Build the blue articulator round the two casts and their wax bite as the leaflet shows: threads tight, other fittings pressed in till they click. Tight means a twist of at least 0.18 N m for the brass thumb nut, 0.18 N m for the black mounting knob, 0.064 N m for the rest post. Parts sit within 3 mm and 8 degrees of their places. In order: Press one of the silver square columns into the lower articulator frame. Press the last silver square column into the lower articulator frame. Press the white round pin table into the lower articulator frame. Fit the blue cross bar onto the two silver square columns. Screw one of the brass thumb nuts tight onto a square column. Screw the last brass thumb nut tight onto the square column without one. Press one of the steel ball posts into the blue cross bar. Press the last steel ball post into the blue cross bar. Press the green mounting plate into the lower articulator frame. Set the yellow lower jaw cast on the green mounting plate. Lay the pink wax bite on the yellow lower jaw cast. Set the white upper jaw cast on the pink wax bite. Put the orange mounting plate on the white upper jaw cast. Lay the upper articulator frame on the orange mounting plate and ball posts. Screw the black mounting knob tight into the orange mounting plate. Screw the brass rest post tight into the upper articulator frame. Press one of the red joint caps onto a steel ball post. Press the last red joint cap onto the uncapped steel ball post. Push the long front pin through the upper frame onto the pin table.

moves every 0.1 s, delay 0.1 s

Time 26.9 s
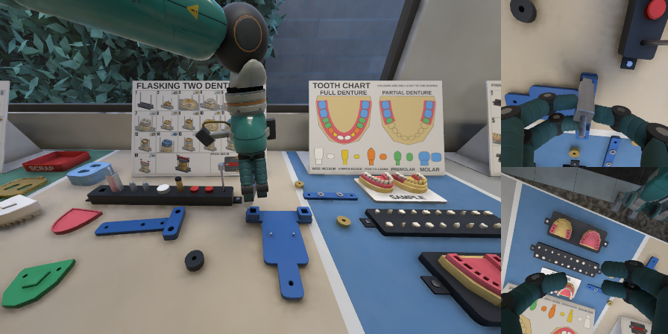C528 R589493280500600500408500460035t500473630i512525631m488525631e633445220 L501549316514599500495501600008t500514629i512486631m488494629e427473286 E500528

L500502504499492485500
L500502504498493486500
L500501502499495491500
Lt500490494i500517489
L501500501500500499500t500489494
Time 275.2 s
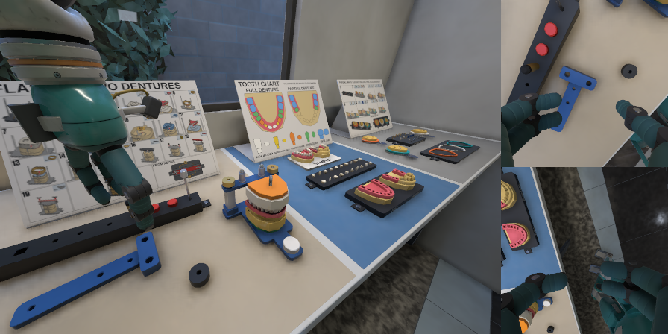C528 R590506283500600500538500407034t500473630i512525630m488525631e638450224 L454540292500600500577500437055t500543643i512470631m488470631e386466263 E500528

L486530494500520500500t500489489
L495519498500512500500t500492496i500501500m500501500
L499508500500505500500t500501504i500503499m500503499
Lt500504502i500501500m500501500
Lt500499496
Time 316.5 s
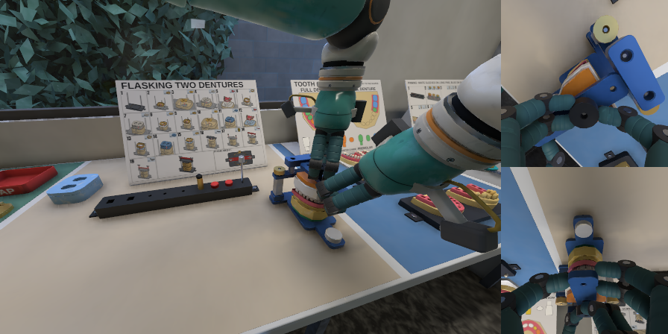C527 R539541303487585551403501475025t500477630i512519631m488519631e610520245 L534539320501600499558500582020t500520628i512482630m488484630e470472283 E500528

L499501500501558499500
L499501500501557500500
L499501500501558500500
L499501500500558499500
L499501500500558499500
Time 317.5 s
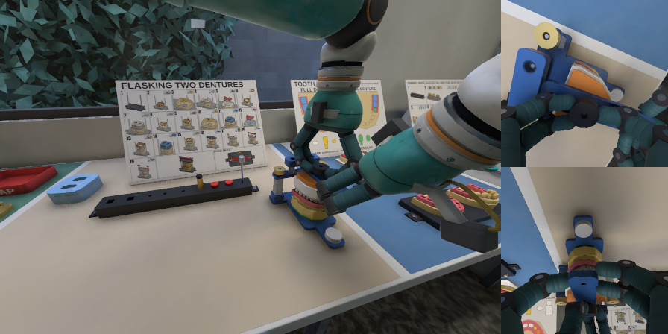C527 R539541303487585551403501475025t500477630i512519631m488519631e610520245 L534539320500600500536500407020t500521629i512483630m488484630e470472283 E500528

L500501501500558500500
L500501501500557499500
L500501501500557499500
L500501501501545500500
L500501500501522500500
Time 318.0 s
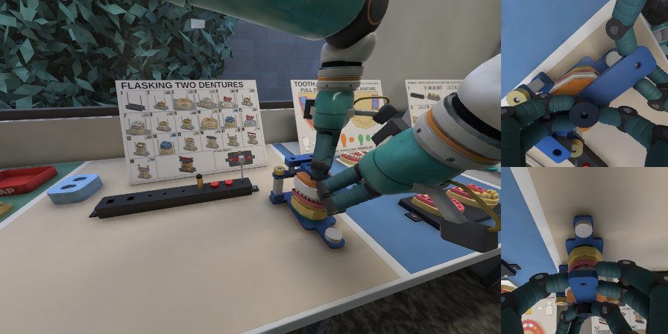C527 R539541303487585551403501475025t500477630i512519631m488519631e610520245 L534539320500600499437499422020t500520629i512482630m488484630e471472282 E500528

L500501500500506500500
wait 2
Lt500494497i500506498m500505498
Lt500499500i500501500m500501500
Lt500501500i500499500m500499500
Rt500504499m500493496 Lt500502500i500498500m500497500
Lt500504500i500497500m500496500
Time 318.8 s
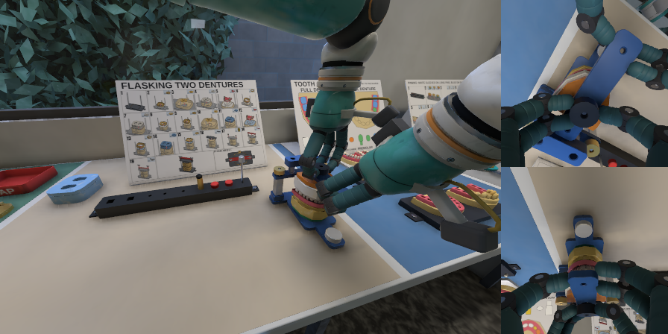C527 R539541303487585551403501475025t500477630i512519631m488519630e610520245 L534539320500600500428500430024t500523629i512481631m488483630e471472282 E500528

Lt500506501i500494500m500492500
Lt500504500i500493499
L500500500t500501500i500496499
Li500499500m500498501
hold
L500499500500487500500
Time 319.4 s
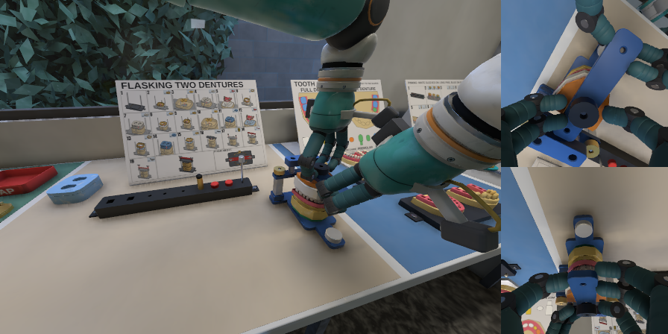C527 R539541303487585551403501475025t500477630i512518630m488519630e610520245 L534539320500600500429500430035t500527629i512474630m488475630e471472282 E500528

L500497500500464500500
L500496499500448500500
L501498499499443500500
L501500499499443500500
L501500499500442500500
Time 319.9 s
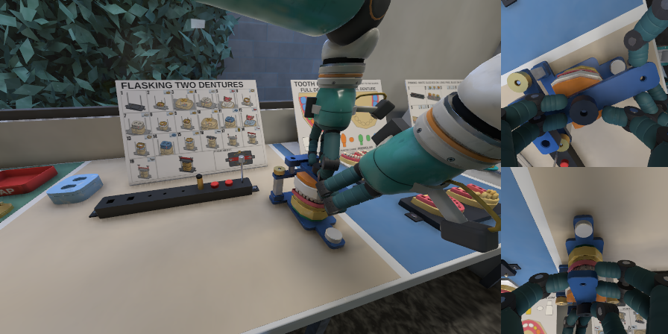C527 R539541303487585551403501475025t500477630i512518630m488519630e610520245 L534538320500600499498499400035t500527629i512475630m488475631e470471283 E500528

L501500500500442500500
L501500500499442500500e501504499
L500500500499443501500
L500500500500443501500
L500501500500443501500
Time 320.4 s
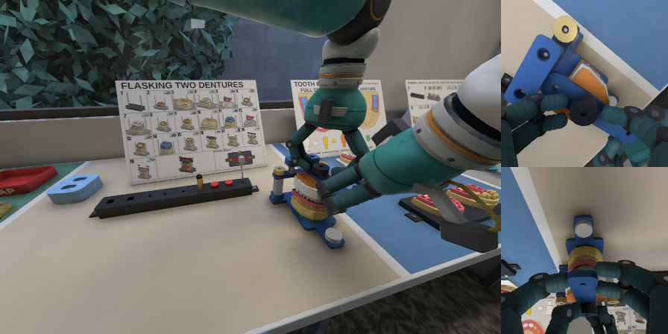C527 R539541303487585551403501475025t500477630i512518630m488519630e610520245 L534538320500600500587500451035t500527629i512475630m488475631e471472282 E500528

L500501500499442500500
L500500500499442500500
L500500501500442500500
L500500501500443501500
L500500500499443501500
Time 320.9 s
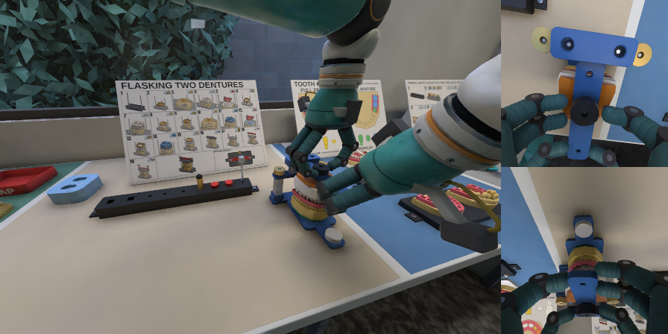C527 R539541303487585551403501475025t500477630i512518630m488519630e610520245 L534538320500600500585500553035t500527629i512475630m488475631e471472282 E500528

L500500500499442500500
L500500500500442500500
L499500500500442501500
L499500500499442501500
L500500500499443500500
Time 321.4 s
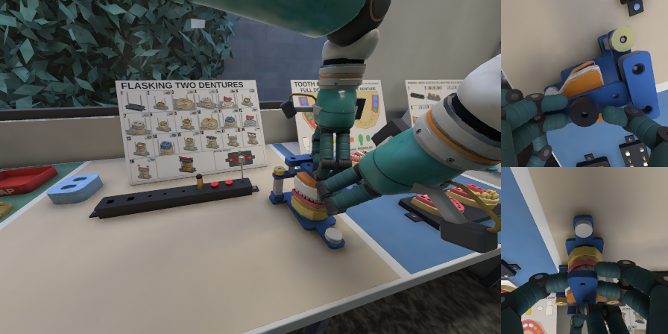C527 R539541303487585551403501475025t500477630i512518630m488519630e610520245 L534538320500600500493500600035t500527629i512475630m488475631e471472282 E500528

L500500500500443500500
Rt500506498i500496498m500494498 L500500500500442501500
L500500500499442501500e499503500
L500501499499443500500t500494500i500505500m500505500
L499501499500443500500
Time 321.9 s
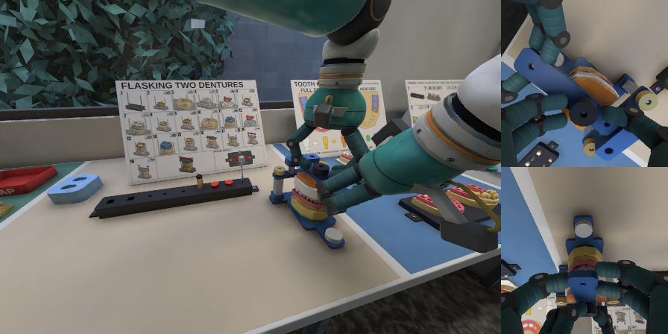C527 R539541303487585551403501475025t500477630i512518630m488519630e610520245 L534538320500600499409500541035t500526629i512475630m488475631e470472283 E500528

L500500500500455500500i500505500m500505500
L500500500500478500500i500505500m500505500
Lt500503500i500505500m500505500
Lt500502500i500501500m500501500
Lt500496498i500503498m500503498
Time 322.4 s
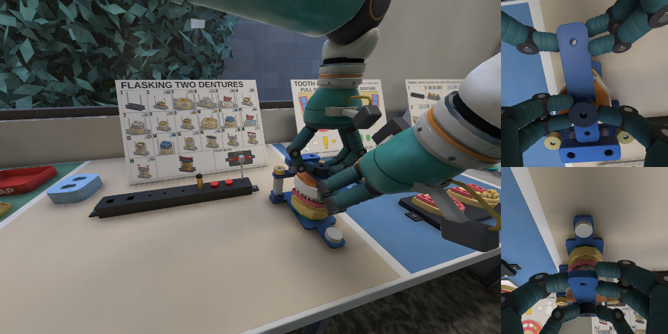C527 R539541303487585551403501475025t500477630i512518630m488519630e610520245 L534538320500600500400500491025t500523629i512481631m488481631e470472283 E500528

Lt500490495i500507496m500507495
Lt500488494i500510495m500510494
Lm500510495
Lt500488495i500511496m500512496
L500500500
L500502500i500511495
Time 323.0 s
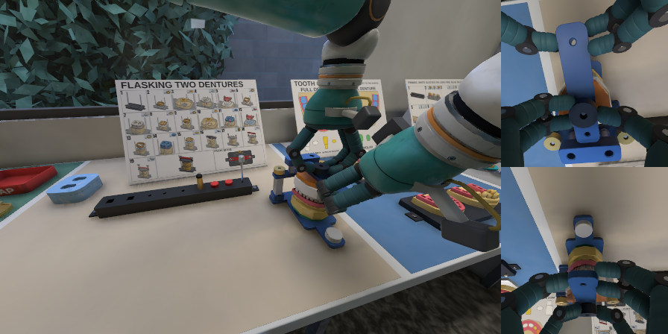C527 R539541303487585551403501475025t500477630i512518630m488519630e610520245 L534538320500600500400500492020t500520629i512483630m488483631e470472283 E500528

L500502500500512500500m500511495
L500502500500535500500
L500502500500552500500
L500502500500558500500
L500502500500558500500
